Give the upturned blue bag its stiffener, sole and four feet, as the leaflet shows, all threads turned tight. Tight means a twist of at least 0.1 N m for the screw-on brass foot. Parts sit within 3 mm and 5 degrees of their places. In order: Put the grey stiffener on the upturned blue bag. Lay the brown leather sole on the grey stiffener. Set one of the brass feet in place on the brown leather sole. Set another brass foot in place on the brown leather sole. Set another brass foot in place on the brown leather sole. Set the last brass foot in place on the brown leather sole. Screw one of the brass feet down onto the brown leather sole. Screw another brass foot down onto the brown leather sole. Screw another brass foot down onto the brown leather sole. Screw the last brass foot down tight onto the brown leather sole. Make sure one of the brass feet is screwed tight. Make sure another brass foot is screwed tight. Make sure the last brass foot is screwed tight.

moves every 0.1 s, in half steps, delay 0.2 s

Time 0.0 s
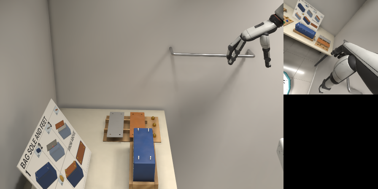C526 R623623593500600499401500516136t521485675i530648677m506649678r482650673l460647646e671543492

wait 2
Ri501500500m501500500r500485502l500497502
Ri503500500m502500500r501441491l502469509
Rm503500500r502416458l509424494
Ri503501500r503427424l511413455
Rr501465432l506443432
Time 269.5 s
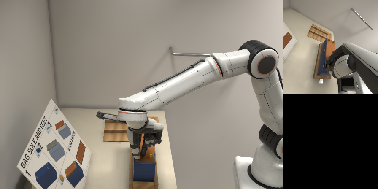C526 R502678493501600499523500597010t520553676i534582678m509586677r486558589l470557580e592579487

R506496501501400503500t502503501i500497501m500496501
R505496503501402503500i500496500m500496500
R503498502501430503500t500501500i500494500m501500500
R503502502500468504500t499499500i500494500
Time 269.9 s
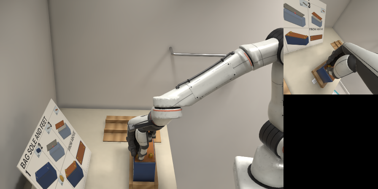C526 R502678493501600500446501584010t521552677i534583678m508585678r486557593l470556583e614571494

R500504500498518503500i500497500
R499504502497566501500t500507498i499498498m500495498r500500498l500500499
R497504501500594500500r500501497l500500498
R498502499500602500500t501508498i499499499r500501496l500501497
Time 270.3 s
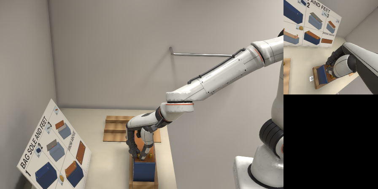C526 R503678493500600500424500565008t522552677i534578679m509585678r486557594l470556584e621570496

R500502500500604500500
R499504502499608497500r500500498
R499504502499612497500t502505499l501500499
R501506503499616497500
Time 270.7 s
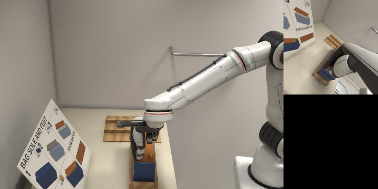C526 R502678493499600500481500598005t520555676i533577677m510584678r486558591l469556582e602574490

R501506503497614496500
R502508501497580496500
R504508500497534498500
R505506498498508499500i501502501m499494499
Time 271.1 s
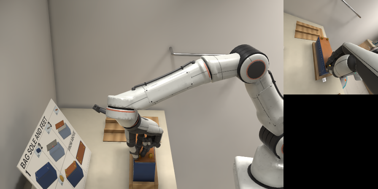C526 R501678493499600501560500580002t520556676i533576677m509584678r486557589l470556581e580585487

hold
hold
R505502498m500496498
R505498498t501502499i500501500m500498499
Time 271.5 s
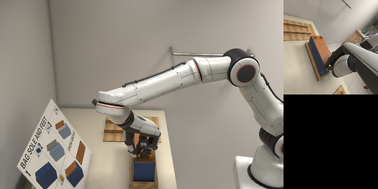C526 R501678493500600501578500563002t521556676i534575677m509583678r486557589l470556581e577588488

Rt499500500m500501500
Rt499499500i500501500m500502500
R504496500t500498500i500502500m500503500
R504488500500500500500t500497500i500503500m500503500
R504474500500492500500t500494500i500506500m500505500
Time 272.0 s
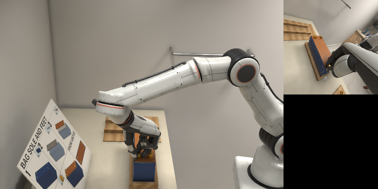C526 R501678493500600500578500563004t521555676i534576677m509584678r486557589l470556581e577588488

R507464499500482500500t500490500i500512501m500507500r500500502l500499502
R512470502500456500500m500504500r500500503l500500502
R519484504500430500500m500501500l500500503
R524492502500418500500t501498500m500498500r500500503l500500502
